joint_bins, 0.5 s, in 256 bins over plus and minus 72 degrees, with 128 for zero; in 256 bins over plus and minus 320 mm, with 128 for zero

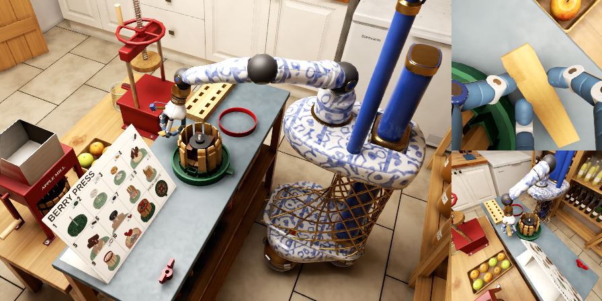R joints -51 67 -50 76 75 54 57, 624 293 77, 18 28 -94, 25 -94 -23, 27, tips 0 -18 144, 25 15 147, -16 6 143. Torso joints 580. Base. Camera -34 1184 1164, 28 -61 -74, -90 -43 1

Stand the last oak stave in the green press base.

145 108 150 173 200 132 46 20 128 128 128 129 127 128 128 128 128 128 128 128 128
